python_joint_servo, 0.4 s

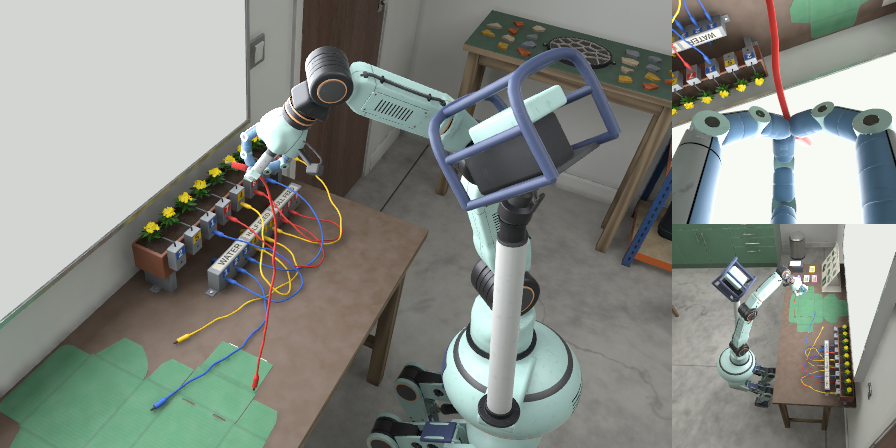R joints -44 6 52 -20 84 -8, 456 286 525, 49 16 -86, 57 68 46, 0, tips 0 -2 132, 9 8 132, -8 4 131. Torso joints 137. Base. Camera -55 1090 1228, 29 -70 -65, -89 -44 8
arm.servo_j([-0.761, 0.113, 0.905, -0.342, 1.459, -0.147])
arm.gripper.move(0.000)
arm.move_thumb(0.000, -0.002, 0.132)
arm.move_index(0.009, 0.008, 0.132)
arm.move_middle(-0.008, 0.004, 0.131)
torso.move(0.137)
base.move(0.000, 0.000, 0.000)

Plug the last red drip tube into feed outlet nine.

arm.servo_j([-0.705, -0.066, 1.101, -0.375, 1.606, 0.056])
arm.gripper.move(0.029)
arm.move_thumb(0.000, 0.022, 0.106)
arm.move_index(-0.020, -0.012, 0.096)
arm.move_middle(0.020, -0.012, 0.097)
base.move(0.000, 0.000, 0.001)
